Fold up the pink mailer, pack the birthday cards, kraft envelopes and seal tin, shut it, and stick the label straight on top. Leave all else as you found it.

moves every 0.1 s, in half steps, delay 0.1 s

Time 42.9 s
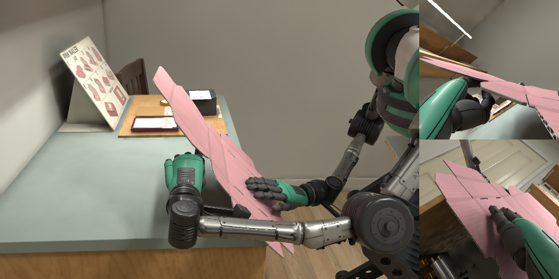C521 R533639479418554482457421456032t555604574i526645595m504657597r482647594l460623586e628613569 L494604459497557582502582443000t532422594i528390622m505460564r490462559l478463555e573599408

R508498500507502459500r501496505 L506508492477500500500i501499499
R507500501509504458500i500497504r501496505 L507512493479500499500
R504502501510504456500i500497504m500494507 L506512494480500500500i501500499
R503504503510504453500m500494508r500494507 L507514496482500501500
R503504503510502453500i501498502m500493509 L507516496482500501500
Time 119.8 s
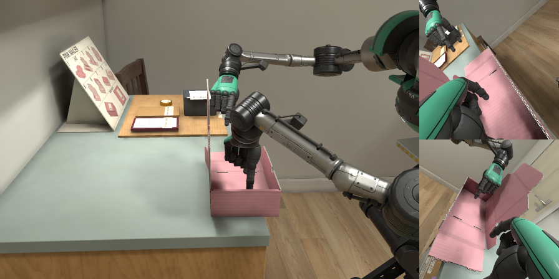C521 R516600547495597475482474405055t515499624i516595625m506543574r490540566l479539560e600566601 L525611473500600501501501400050t515497624i515409625m506456574r490460566l479461559e585585399

hold
hold
hold
hold
R501500499 L504498501
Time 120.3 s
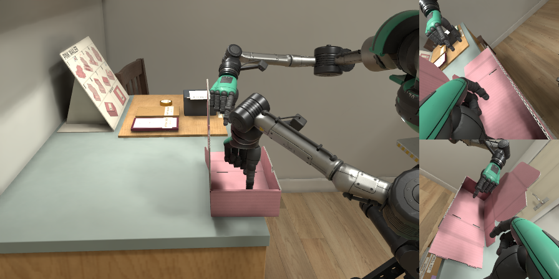C521 R515600548495597475481474405055t515499624i516595625m506543574r490540566l479539560e600566601 L524611473500600501501501400050t515497624i515409625m506456574r490460566l479461559e585585399

hold
R501500499
L501500499
hold
Ri500501500
Rt519511501i501510498m500500508r500500502
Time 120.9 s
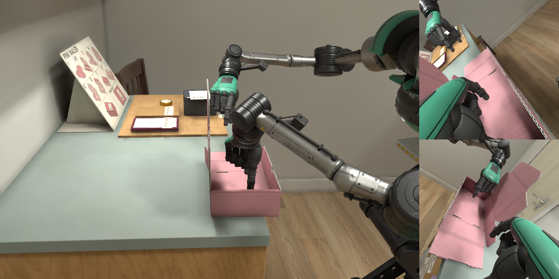C521 R515600548495597475481474405055t515499624i516595625m506543574r490540566l479539560e600566601 L525611473500600501501501400050t515497624i515409625m506456574r490460566l479461559e585585399

Rt547537494i504525491m499513534r499502521l500499507
Rt555563476i508534483m497559550r496532550l495509531
Rt531578458i509531481m499601521r493584541l486544543
Rt493570457i507523482m500588493r493599505l477576519
Rt480543472i504513488r497563484l485570493
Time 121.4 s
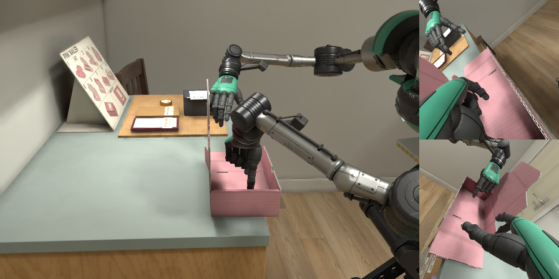C521 R516600548495597475481474405040t577574593i525635606m504624622r484599621l468565603e600566601 L525611473500600501501501400050t515497624i515409625m506456574r490460566l479461559e585585399

Rt484517489i501504495l493535485
Rt493502501i501498502m500491507r501500500l502509493
Rt496492511i501486513m500446519r502468517l503493506
Rt490485516i502480516m501403493r505417506l510453514
Rt481480515i502477516m501412451r506406462l516423489
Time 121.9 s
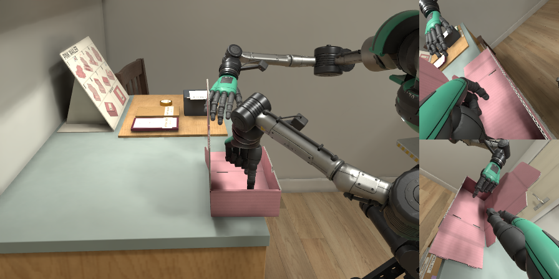C521 R515600548495597475481474405017t556600579i527638603m504627621r484629611l460616591e600566601 L525611473500600501501501400050t515497624i515409625m506456574r490460566l479461559e585585399

Rt479485508m496454441r505442442l515435458
R500500500t487491504i500491505m500490468r502484457l513473454
Rt495497500i499493503m501500489
Rt500498501m500501495r500500494
Ri500497501r500501495l500500497
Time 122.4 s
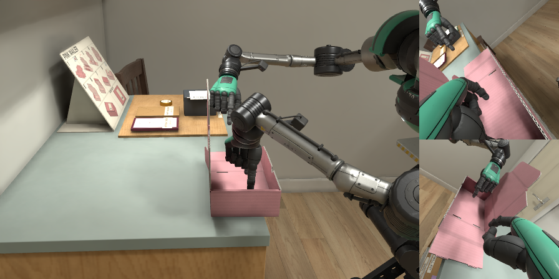C521 R515600548495597475481474405000t533580594i529611621m505540567r490537563l478538556e600567601 L525611473500600501501501400050t515497624i515409625m506456574r490460566l479461559e585585399

Rt500498500e500514494
R501500499t500499500e499530487
Rt499499500e499538482
R500500497e497538480
Re496538479
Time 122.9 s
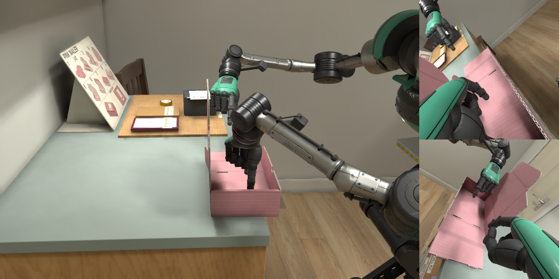C521 R515600548495597475481474405000t533578595i529610621m505540564r490538559l478537554e600571599 L525611473500600501501501400050t515497624i515409625m506456574r490460566l479461559e585585399

Re496536479 L500500500
hold
hold
hold
R479516507500504500500 L501508499
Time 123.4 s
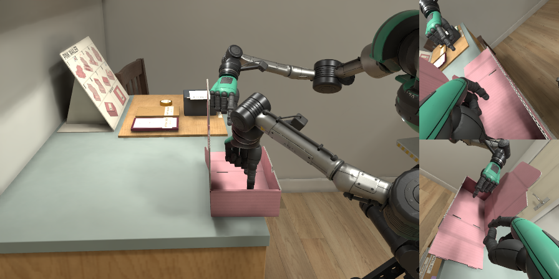C521 R515600547495597475481474405000t532578595i529610621m505540564r490538559l478537554e599578595 L525611473500600501501501400050t515497624i515409625m506456574r490460566l479461559e585585399

R458534514500508500500 L500516497
R443546511500508500500 L499524496
R442546504501508501500 L497524497500498500500
R442546496501508501500 L500526497
R443546486501508501500 L501526499
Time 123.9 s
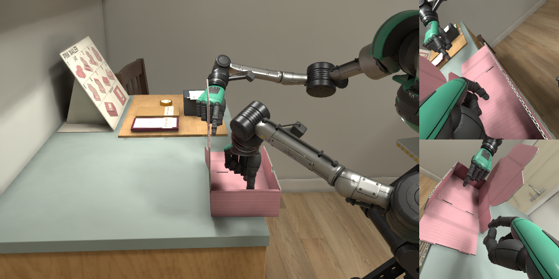C521 R504609549494597475475474407000t532578595i529610621m505540564r490538559l478537554e593579589 L525616473500600501502501400050t515497624i515409625m506456574r490460566l479461559e586586399

R452544475 L500526500
R462536465501504501500 L500526500
R482522456 L500524500
R497512452 L501522501
R506506452 L503524500
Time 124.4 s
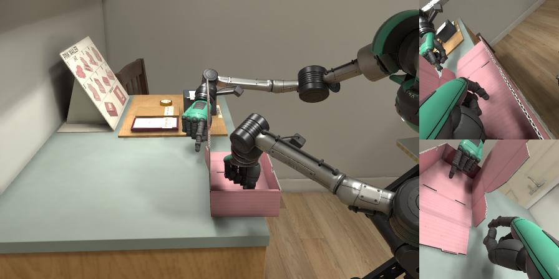C521 R494618542493597476472475407000t532578595i529610621m505540564r490538559l478537554e584580579 L525621473500600501502501400050t515498624i515409625m506456574r490460566l479461559e587588399

R510506456 L501530499
R530502479 Li500499500
R552500501500502500500 Lt500497501
R568498503499506499500
R569498487499508499500e571510554 Lt500496501
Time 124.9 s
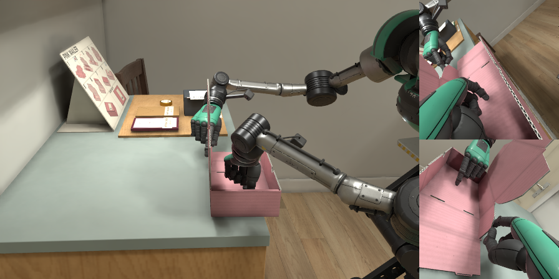C521 R503618535492597476471475408000t532578595i529610621m505540564r490538559l478537554e590585582 L525621473499600501502501400051t515499624i515410625m506456574r490460566l479461559e587588399

R564502468499514499500 L501532496i500498501
R557506452500520500500i501500500 Lt500495501
R544510439500528500500 Li500497500
R531512432500536500500 L500532497t500496501i500498500
R514514426501542499500 Lt500493500i500504500m500500499r500500499
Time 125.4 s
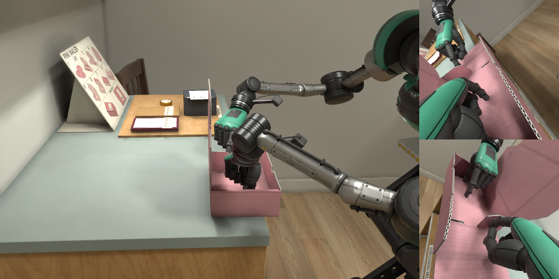C521 R518619525487597478454474415000t532578595i528609622m505540564r490538559l478537554e606587593 L525621473499600501502501400050t515499624i515410626m506456574r490460566l479461559e587588399

R500512424500548500500i501501500 Lt501488500i501510500m500500497r500500497l500500498
R486510432500546500500 Lt501484500i501513500l501500497
R477506446500540500500 Lt501485500i501512500m500500497r500500497
R479502470500524500500 Lt501488501i501508501m500500497r500500497l501499497
R487502490500510500500i500502499 Lt501491501i501506501m500500497r500500497
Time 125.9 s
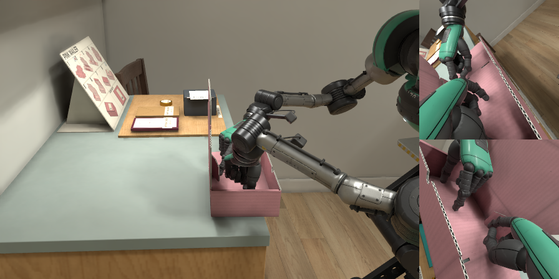C521 R517621509480597483426474437000t532578595i529609622m505540564r490538559l478537554e607593587 L525621473499600501502501400051t515499624i515411625m506456571r490460563l479461556e587588399

Lt500492501i500504501m500500497r500500497l500500498
R496502501 Lt500494501i500503500r500499498l500499499
Lr500499500
R497500506500496500500 Lt500491501i500505500
R504488530500478500500 Lt500492500r500499500
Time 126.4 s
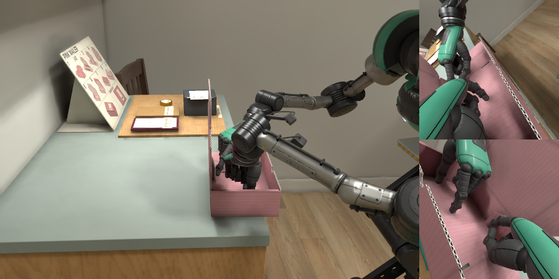C521 R517621509480597484425474439000t532578595i529610621m505540564r490538559l478537554e607595586 L525621473499600501502501400051t515500624i515411625m506456567r490459560l479459554e587588399

R511474557499458499500 Lt500493500i500503500
R503456571499450499500i499500500 Lt500494500i500502500m500500501r500500501l500501501
R490446569499452499500 Lt500495501m500500502l500501502
R480434559499462499500 Li500501501m500500503r500500502
R484434552499470499500i500499500 Lt501496501i501501501l500500502
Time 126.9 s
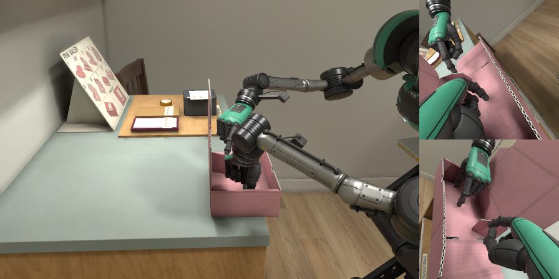C521 R518612522486597478451474417000t532578595i529611621m505540564r490538559l478537554e606584595 L525621473499600501502501400051t515500624i514411625m506456569r490459561l479460555e587588399

R524448552499472499500 Lm500500502r500500502
R568472557499470499500 Lt500496500
R589502561499464499500 Lm500500501l501501501
R589528561500460497500
R581554550500458497500 Lt500496501
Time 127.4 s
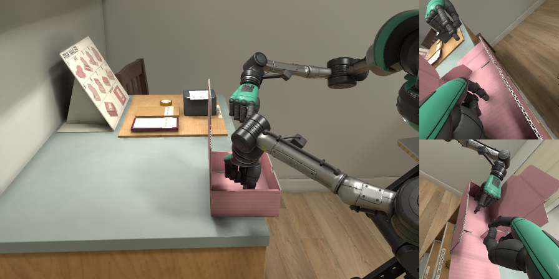C521 R531604537492596475476474407000t532578595i529610621m505540564r490538559l478537554e612577602 L525621473499600501502501400051t515499624i515411626m506456571r490459563l479461557e587588399

R569568530500462497500 Lm500500501r500500501
R542568492500474497500 Li501500500
R511556460500486497500 Ll500500501
R472534460501494499500
R441514480501496499500 Lt500497500
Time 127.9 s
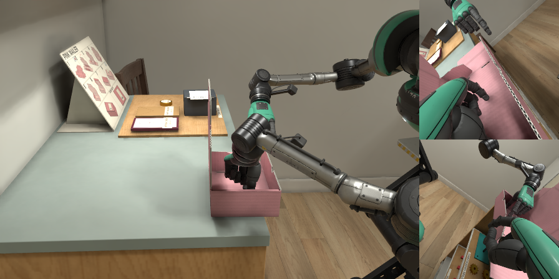C521 R543618537499596474498474404000t532578595i529610621m505540564r490538559l478537554e618578603 L525621473499600501502501400051t515499624i515411625m506456572r491459564l479461558e587588399

R426502486
R426500477 Lm500500501
R436504462500500500500
R451508448501498499500
R470512436501498496500
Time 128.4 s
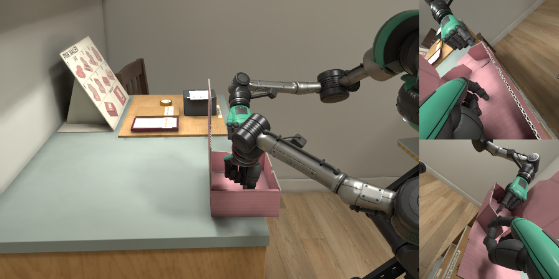C521 R527619531500596474500474404000t532578595i530609621m505540564r490538559l478537554e603585592 L525621473499600501502501400051t515499624i515411625m506456573r491459564l479461558e587588399

R487512431501500490500i499501500
R509514435500500486500i499501500
R524514442500500486500i499502500
R534512455500498486500
R535506467500498489500
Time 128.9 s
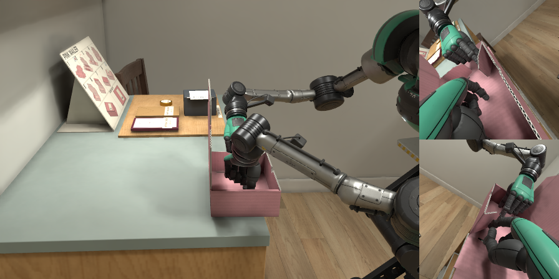C521 R528621515510596475499475403000t532578595i528609622m505540564r490538559l478537554e596589583 L525621473499600501502501400051t515499624i515410625m506456573r491459564l479461558e587588399

R523504483i501502499
hold
R499502499i503502499
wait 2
Ri504502499
R494500503500500500500
R476490518500500506500i504502499
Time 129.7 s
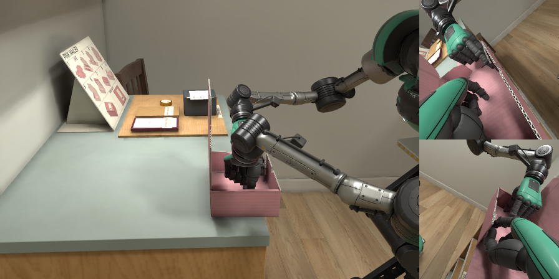C521 R533622512513596474498475403000t532578595i527610622m505540564r490538559l478537554e597590583 L525621473499600501502501400051t515499624i515410625m506456573r491459564l479461558e587588399

R456476538499500513500i504501499e487480510
R456460552499500516500
R470450555500502514500i500499500
R489440551500502511500i498499501
R504440549499504510500
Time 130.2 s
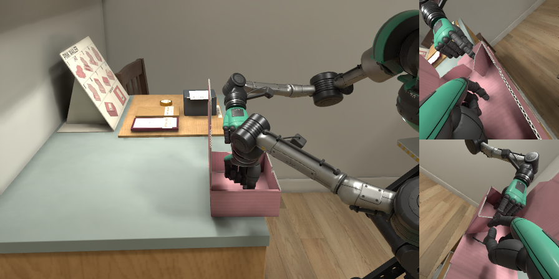C521 R526614521504596474500474403000t532578595i531610621m505540564r490538559l478537554e596586587 L525621473499600501502501400051t515499624i515410625m506456573r491459564l479461558e587588399

R525460554490518510500
R542484559483532511500
R547500552483536511500e619460574
R540506542484532510500e605450559
R534510534486528508500
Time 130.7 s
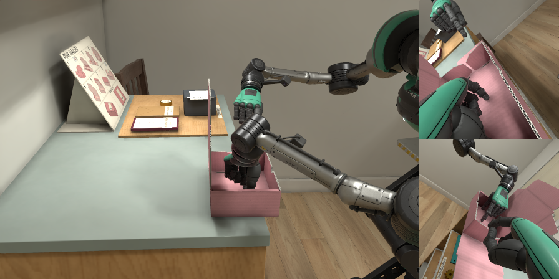C521 R533605534488593466485465408000t532578595i529610622m505540564r490538559l478537554e615579602 L525621473499600501502501400051t515499624i515410625m506456573r491459564l479461558e587588399

R534512531484528507500e592478521
R533510530484528507500e596512500
R535512533486528508500e600546476
R528512531490524507500e585548469
R514508520e547528479
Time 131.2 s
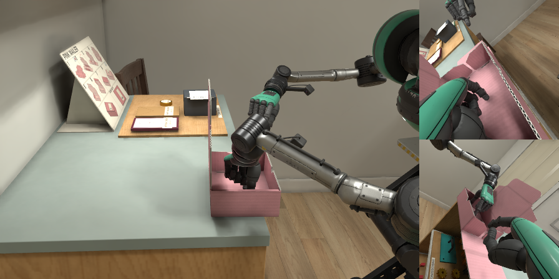C521 R541606543471587459467451420000t532578595i529610622m505540564r490538559l478537554e640577605 L525621473499600501502501400051t515499624i515410625m506456573r491459564l479461558e587588399

hold
hold
hold
hold
hold
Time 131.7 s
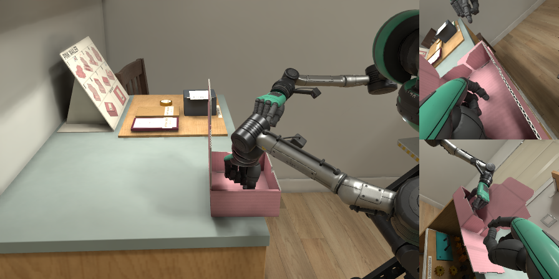C521 R544607545468585459463449423000t532578595i529610622m505540564r490538559l478537554e646581603 L525621473499600501502501400051t515499624i515410625m506456573r491459564l479461558e587588399

R493504499
hold
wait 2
Rt500499501i499500500
Rt500487515i496499501m501500501
Rt495459529i491498502m501501505r500500502l500500501
